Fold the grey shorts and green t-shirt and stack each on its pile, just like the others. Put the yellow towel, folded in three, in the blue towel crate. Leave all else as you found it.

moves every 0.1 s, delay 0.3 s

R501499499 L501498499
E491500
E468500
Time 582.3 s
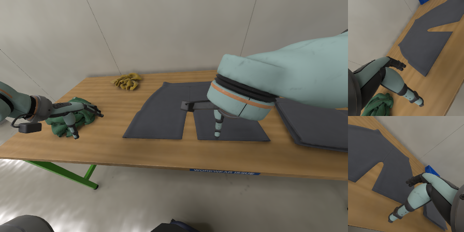C546 R525567307500600500538500593081t513490603i518589604m503590605e584507256 L419569315500600500462500408081t513510603i518411604m503411605e364555243 E523531

R500498498 L500498498 E436499
E404498
E379498
E366498
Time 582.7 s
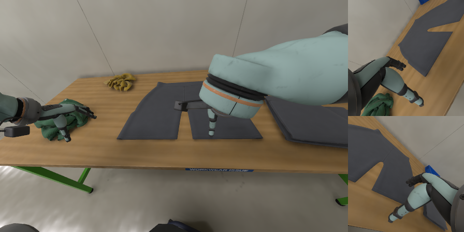C546 R520567308500600500531500595081t513490603i518589604m503590605e582507262 L413569308500600500469500405081t513510603i518411604m503411605e363554233 E519531

E366498
E379498
E405499
E440499
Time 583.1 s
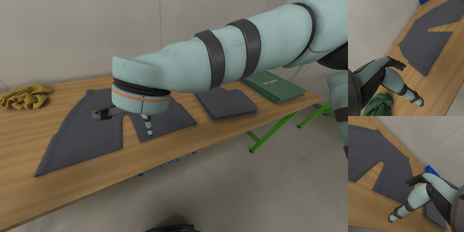C546 R478567308500600500481500598081t513490603i518589604m503590605e555507298 L384569256500600500518500402081t513510603i518411604m503411605e378554167 E489530

hold
hold
hold
hold
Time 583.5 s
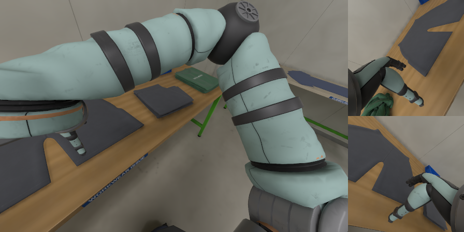C543 R450568294500600500446500584081t513490603i518589604m503590605e525508313 L382570211500600500554500416081t513510603i518411604m503411605e410556125 E466530

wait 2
E501501
E514510
E540529
E573553
E604574
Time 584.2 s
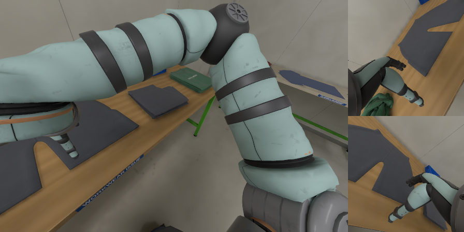C543 R448568293500600500444500583081t513490603i518589604m503590605e523508314 L383570208500600500556500417081t513510603i518411604m503411605e412556123 E465530

E623588
E628592
E616584
E590565
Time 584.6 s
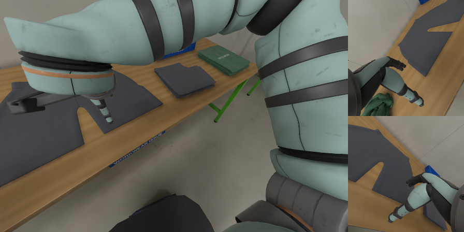C556 R466564306500600500467500594081t513490603i518589604m503590605e544503307 L381566241500600500533500406081t513510603i518411604m503411605e388551151 E480541

E555539
hold
hold
hold
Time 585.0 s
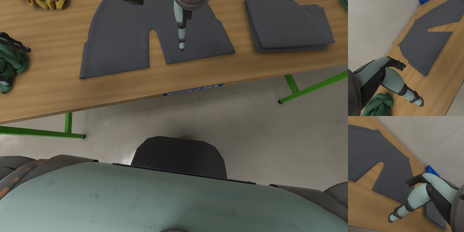C578 R507558319500600500516500599081t513490603i518589604m503590605e576498283 L402560303500600500484500401081t513510603i518411604m503411605e365546221 E510562

hold
hold
hold
hold
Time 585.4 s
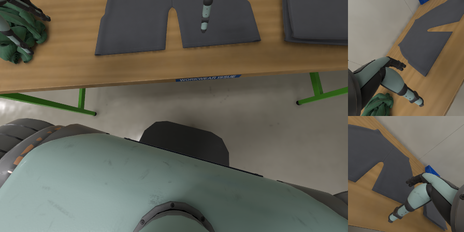C581 R515558319500600500525500597081t513490603i518589604m503590605e580497277 L408560312500600500475500403081t513510603i518411604m503411605e364545234 E515566

B499505496
B498514489
B496524482
B495534475
B494543468
B493549463
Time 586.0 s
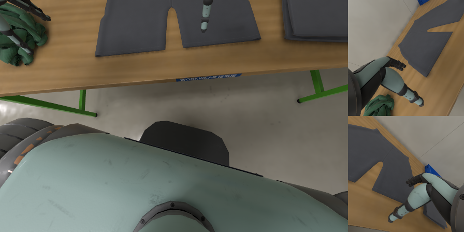C581 R515558319500600500525500597081t513490603i518589604m503590605e579497278 L408559312500600500475500403081t513510603i518411604m503411605e364545233 E515566

B492555458
B492560455
B492564452
B492565451
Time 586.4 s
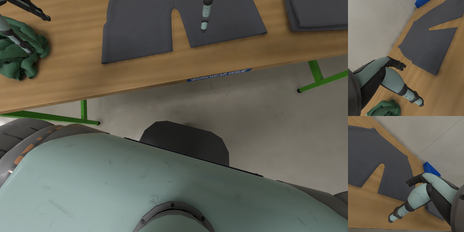C581 R515558319500600500525500597081t513490603i518589604m503590605e582497278 L408560313500600500475500403081t513510603i518411604m503411605e366545232 E515566

B491565451
B491564452
B492561454
B493556458
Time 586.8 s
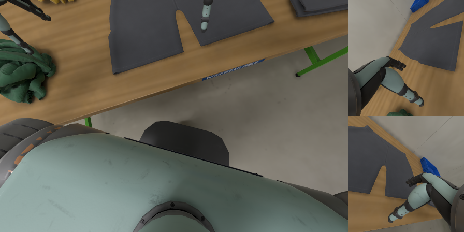C581 R515558319500600500525500597081t513490603i518589604m503590605e583497279 L408560313500600500475500403081t513510603i518411604m503411605e367545232 E515566

B493550462
B494543467
B495535474
B496526481
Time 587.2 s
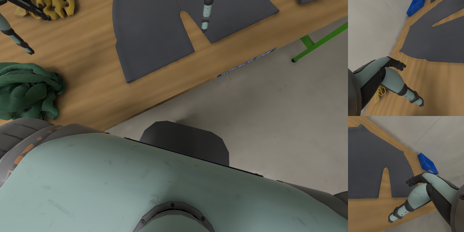C581 R516558319500600500525500597081t513490603i518589604m503590605e583497278 L409560313500600500475500403081t513510603i518411604m503411605e367545232 E515566

B497516488
hold
hold
hold
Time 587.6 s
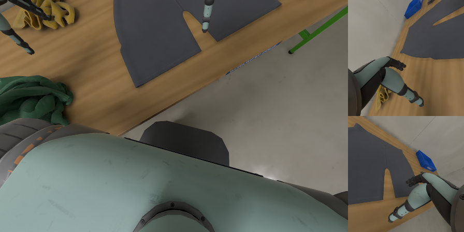C581 R516558319500600500525500597081t513490603i518589604m503590605e582497277 L409560312500600500475500403081t513510603i518411604m503411605e366545233 E515566

hold
hold
E500498
E502482
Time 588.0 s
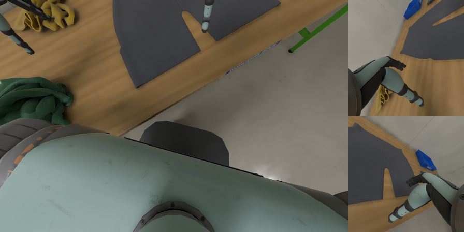C581 R515558319500600500525500597081t513490603i518589604m503590605e580497277 L408560312500600500475500403081t513510603i518411604m503411605e363545234 E515566

E505453
E508424
E510408
E509413
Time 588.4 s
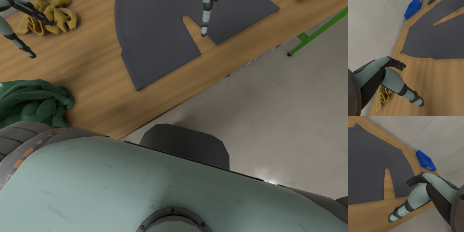C579 R515558318500600500525500597081t513490603i518589604m503590605e581498276 L409560312500600500475500403081t513510603i518411604m503411605e364546234 E515564

E506438
hold
hold
hold
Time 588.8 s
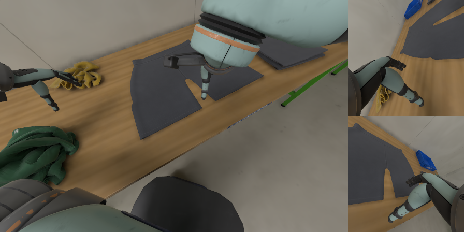C558 R518563311500600500529500596081t513490603i518589604m503590605e582503267 L411565309500600500471500404081t513510603i518411604m503411605e364551232 E518542

hold
hold
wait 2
Le500507505
Le501520513
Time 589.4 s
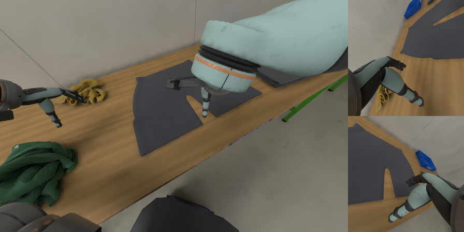C553 R518565310500600500530500596081t513490603i518589604m503590605e582504265 L411567308500600500470500404081t513510603i518411604m503411605e364552232 E518538

Le503527518
Le504527519
Le506526521
Le507524521
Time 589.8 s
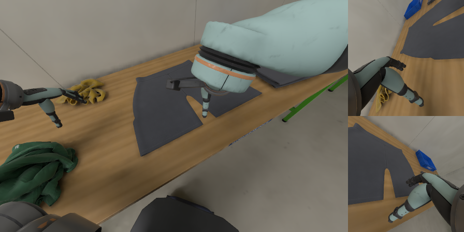C553 R518565310500600500530500596081t513490603i518589604m503590605e582504265 L411567309500600500470500405081t513510603i518411604m503411605e364556235 E518538

R497499498500499500500t500505501i500495501m500494500 L503498504500499500500t500495501i500505501m500506500e506515521
R488499497500497500500t500511501i500489501m500489500 L507498515500498500500t500489501i500511501m500511500e504500523
R480499496500494500500t500511501i500488501m500488500 L510499525500496501500t500489501i500512501m500512500e502490525
R475500495500493500500t500512500i500489500m500488500 L512500531500495500500t500488500i500511500m500512500
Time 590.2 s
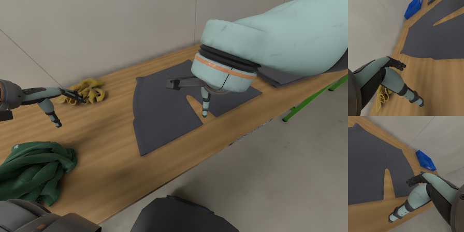C553 R518564310500600500530500596081t513490603i518589604m503590605e582504265 L411567308500600500470500404081t513510603i518411604m503411605e366568243 E518538

R472502494500492501500t500503500i500499500m500499500 L514500536501495500500t500497500i500501500m500501500
R469503494500490501500t500513500i500493500m500496500 L515501541501494500500t500487500i500508500m500504500
R467504494500489500500t500503500i500497500m500496500 L517502544501493500500t500497500i500503500m500504500
R466506493501489500500t500503500 L517503545501492500500t500497500e511476534
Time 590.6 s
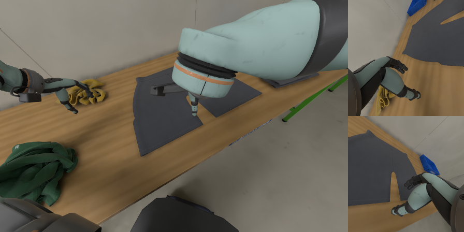C553 R509565309500600500521500598059t513503605i518575606m503575605e576504267 L416567321500600499476499403059t513497605i518425606m504425605e368565254 E518538

R466508492501489501500t500505500i500497500e487506507 L517505545502492499500t500494500i500503500m500503500e513474532
R468509493500489501500t501516498i500491499m500496499e480512510 L517506544502492499500t501483498i500510499m500505499e514469530
R470510493500489500500t500502500i500499500m500498500e489509508 L514506541502492500500t500498500i500502500m500502500e517482531
R472512493500488501500t500494500i500502500m500500501e482512508 L512507539502492500500t500506500i500497500m500499500e521508536
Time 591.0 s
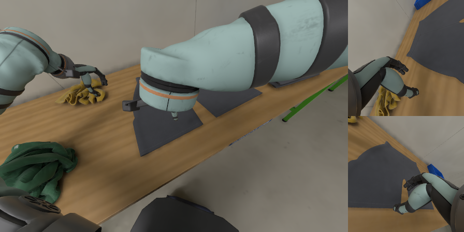C553 R494568306501600500504500600051t513508605i518571606m503572605e566506271 L423569341500600498487498401050t513492605i518429606m504428605e371553267 E518538

R473515492500488501500m500501500e484517509 L513511537502492499500m500498500
R475514493501489500500i500502500m500501500e483517508 L514511537502492500500m500499500
R477515493501489500500e486516507 L514512535501492500500t500503500
R479515492500488501500 L514512532501493500500
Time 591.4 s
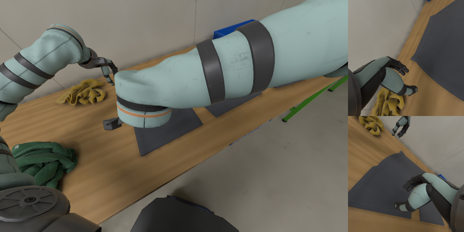C553 R480574304500600500486500599045t513512605i518569606m504570606e557510275 L429573360500600499500499400044t513488605i518431606m504430605e378547282 E518538

R482516491500488501500 L513513529501493500500
R483517491500489501500 L511514527501492500500
R485519491500491501500 L510518525501493500500
R487522492500494500500 L509524523501496500500
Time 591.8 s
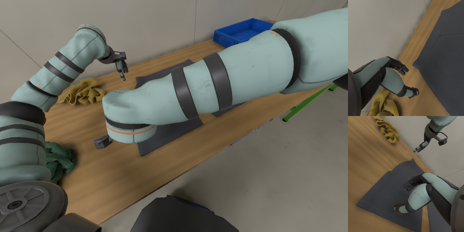C554 R470581300500600500469500595050t513508605i518570606m504571605e550516277 L434579375500600499511499401050t513492605i518430606m504429605e390556295 E518538

R489523493500496500500 L507528520501498500500
R492523494500497501500 L506529515
R494522495500497501500 L505527511501499500500
R496519496501497500500 L504523509501498500500
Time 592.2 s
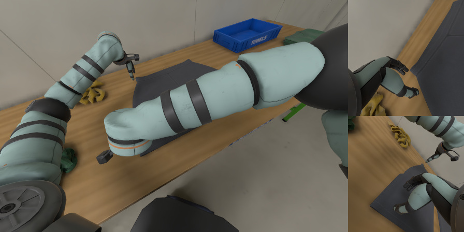C554 R463591297500600500458500591050t513508605i518570606m503571605e545523278 L438588386500600499520499402050t513492605i518430606m504430605e401562303 E518538

R497512497 L502516505
L501506501
hold
hold
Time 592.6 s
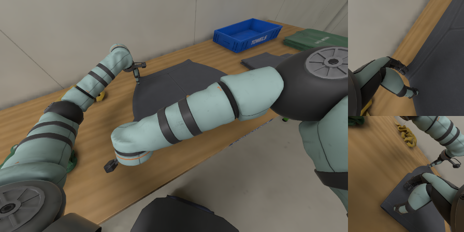C554 R460600295500600500454500589050t513508605i518570606m503571605e541529279 L440600391500600499522499402050t513492605i518430606m504430605e407567305 E518538

hold
R501499499
hold
R501498498 L501497497
L501496497
hold
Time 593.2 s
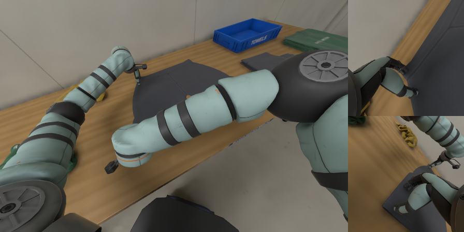C554 R460601295500600500454500589050t513508605i518570606m504571605e540530280 L440601392500600500522500402050t513492605i518430606m504430605e407568305 E518538

R501498499
hold
hold
R500501499 L501500499
R500504500 L501503499
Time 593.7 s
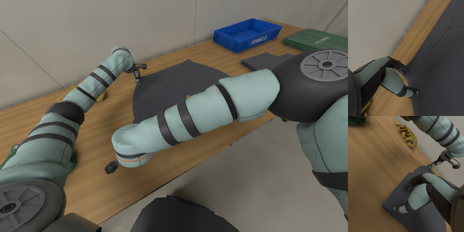C554 R460601295500600500454500589050t513508605i518570606m503571605e541530280 L440601392500600500522500402050t513492605i518430606m504430605e407568305 E518538

R500505501 L501505499
R499506501499500500500 L500505499
R499504501 L500504499
R499501501 L501504499
L501503499
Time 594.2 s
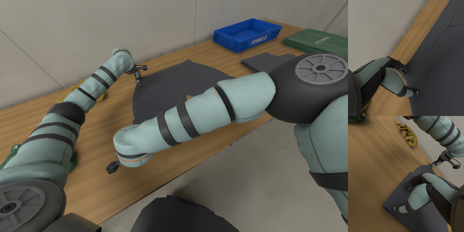C554 R460603296500600500454500589050t513508605i518570606m504571605e540531280 L440603392500600500522500402050t513492605i518430606m504430605e407569305 E518538

R501500499
hold
R500500499 L500500498
R500500499 L500501498
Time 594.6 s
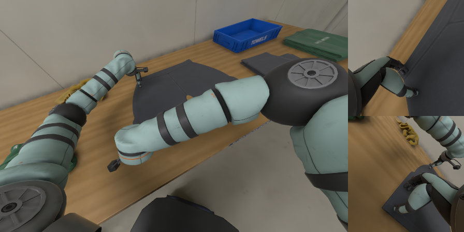C554 R459604297500600499454501589050t513508605i518570606m504571605e540533280 L440605392500600500522500402050t513492605i518430605m504430605e408570305 E518538

R501500499
R501500499
R500500499 L501501499500500500500
R500500499
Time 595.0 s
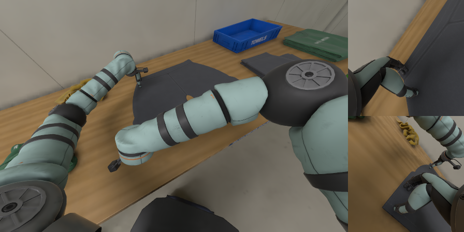C553 R459605297500600499454501589050t513508605i518570606m503571605e539533280 L440605392500600500522500402050t513492605i518429605m504429605e408570305 E518538

R501500499 Lm500500501
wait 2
Rt500505500i500496500m500495500 Lt500496500i500504500m500504500
R500500500 L500501498i500505500m500505500
R500500501i500495500 L501500497t500496500
R500501501t500505500i500495500m500495500 L501500496t500496500i500505500m500505500
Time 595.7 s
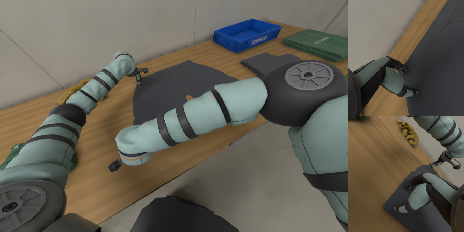C553 R459605297500600500454500589050t513508605i518570605m503571605e539533281 L440605392500600501522501402050t513492605i518429605m504429605e408570305 E518538

R499500501i500495500m500495500 Lt500496500i500505500m500505500
Rt500504500i500495500m500495500 L501501497t500496500i500505500m500505500
R500501501t500504500i500494500m500495500 L501501496t500495500i500505500m500505500
R500500501t500505500i500494500m500495500 L501500496i500506500m500505500
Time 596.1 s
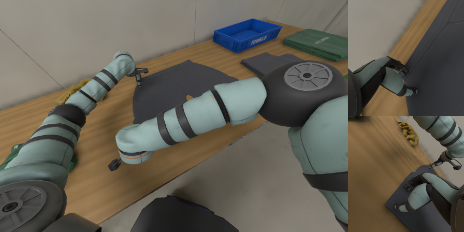C553 R459605298500600500454500589041t513512605i518566606m503566605e539534280 L440605392500600501522501402042t513489605i518433605m504434605e407570304 E518538

R500500501i500494500m500495500 Lt500495500i500506500m500505500
R499501501t500505500i500493500m500495500 L500501497t500495500i500506500m500505500
Rt500505500i500493500m500495500 L500501496t500495500i500506500m500505501
R500500500t500506500i500493500m500495500 L501501496t500494499i500507499m500505500
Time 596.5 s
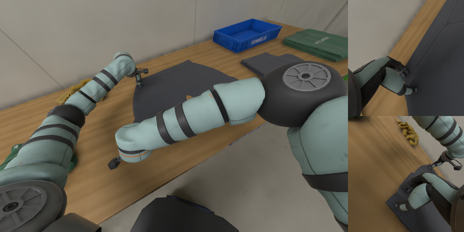C553 R458605298500600500454500589033t512516605i518561606m503561605e539534280 L441605391500600501522501402034t513485605i518438606m504439605e406570304 E518538

R500500501t500506500i500492499m500495500 L501501496t500494500i500507500m500505500
R499501501t500506500i500491499m500495500 Lt500494500i500507500m500506500
R499500501t500506500i500492499m500495500 L500501497t500495500i500506500
R500500501t501507500i500493500m500494500 L501501496t500493500i500508500m500505500
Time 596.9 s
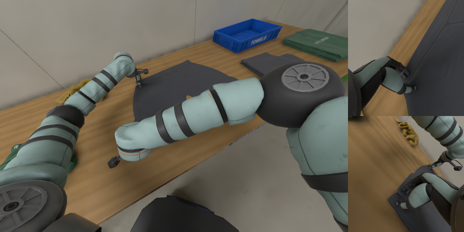C553 R458605299500600500454500589024t512520605i518556606m503557605e539534280 L441605390500600501522501402025t513481605i518443606m504444605e406571304 E518538

Rt501507500i500493500m500494500 Lt500493499i500508499m500506499
R500501500t501508499i500493499m500494500 L500502498t500493499i500509499m500506499
Rt500508499i500492498m500494500 L500502498t500492499i500509498m500505500
Rt500504499i500494498m500494499 Li500503499m500505500
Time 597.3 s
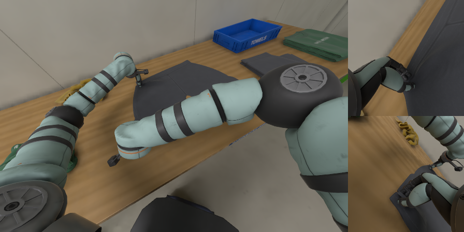C553 R457605300500600499454500589010t512526605i518547606m503550606e538534280 L441605389500600501522501402014t513476605i518449607m504450606e405571303 E518538

Ri500496499m500493499 Lt499493499m500505500
Ri499497499m500493499 L500501499t499498499m500506499
Rt501507498i499495498m500496499 Lm500504500
R501501498t502519494i498487495m501495497 Lt500487496i499507497m500503498
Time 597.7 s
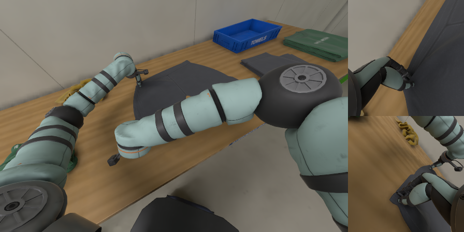C553 R457605300500600500454500589005t512527606i518544606m503545606e538534280 L441605389500600501522501402004t514473605i518455606m504456606e405571303 E518538

Rt503529488i497480491m501492495 Lt502476491i498514494m500506496
Rt504534484i497477488m501490493 Lt503467485i498519491m501509494
L500500499m501508495
R500500499
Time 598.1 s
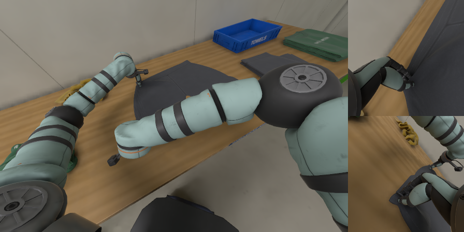C553 R457605300500600500454500589002t512528605i518543606m503543606e538534280 L441605389500600500522500402001t513472605i517457604m503459605e405571303 E518538

Lt504469485i499517491m502507496
Rm501489494
hold
R501495498 L500497500501500501500t503469484m501508495
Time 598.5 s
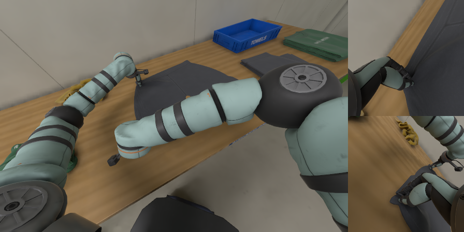C553 R457605300500600500454500589001t512529605i518542606m503543606e538534280 L441605389500600500522500402000t513470605i517459604m503460604e405571303 E518538

R502489497 L500493501502500501500
R503483497500501500500 L501489502502500501500
R504478497 L502484501503500501500m502507496
R505476497501501500500 L502482501504500501500t503469484
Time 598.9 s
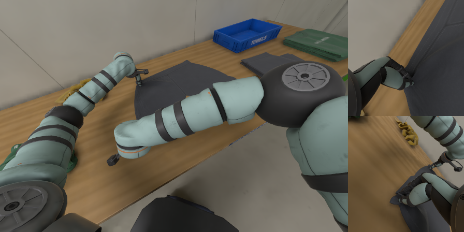C554 R458604300500600499454501589001t511529605i518542605m501543606e538533280 L441605389500600501522501402000t514470605i518459605m503461604e405570303 E518538

R506476498 L503483501504500501500
R506477499500501500500 L504484502503500501500
R507478501499502500500 L505484502503500501500
R508478502 L505484502504500501500
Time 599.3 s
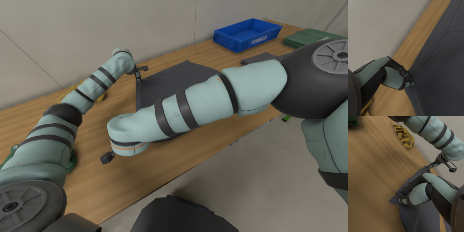C554 R459595299500600501455500589001t511529605i518542605m501544606e541527279 L442599390499600505522505403000t514470605i518459605m503461604e405569303 E518538

R509477503500501500500 L506484502504500501500
R510479503500501500500 L507485502504500501500
R511481503500502500500 L507486502
R510484503 L506488502503499501500
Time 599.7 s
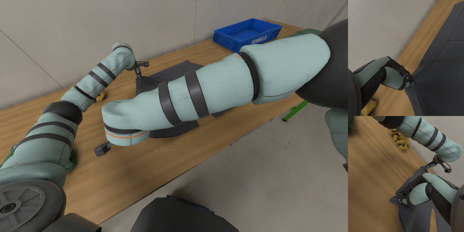C554 R462586300500600500457500590001t511529605i518542605m501544606e544521278 L444593391497600510521510403000t514470605i518459605m503461604e406567304 E518538

R508487502 L504490501
R505492500 L502494500
L501497500501500500500
hold
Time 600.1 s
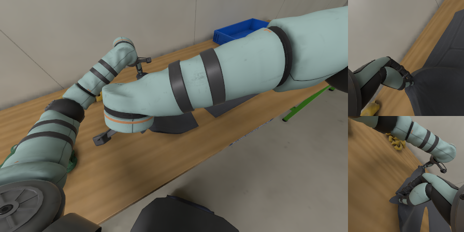C554 R466578303500600500458500591001t511529605i518542605m501544606e549516277 L446588392496599513522514403000t514470605i518459605m503461604e408566306 E518538

hold
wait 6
R504494501500501500500 L502494500501500500500
R508488504500502500500 L505490501502500500500
R511485505500503500500 L507488501503500500500
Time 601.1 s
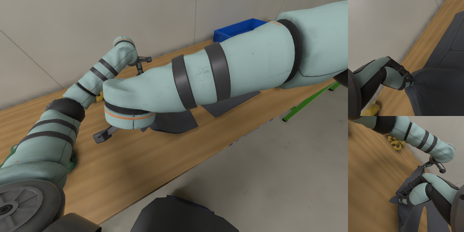C554 R467577303500600500458500591001t511529605i518542605m501544606e550515276 L447588393496599514522515403000t514470605i518459605m503461604e408566306 E518538

R513483507500503500500 L509487502503500501500
R515481508500504500500 L511486503504500501500i498518491
R518480509500504500500 L512485504504500501500
R521479510500504500500e516497498 L513485504504500501500
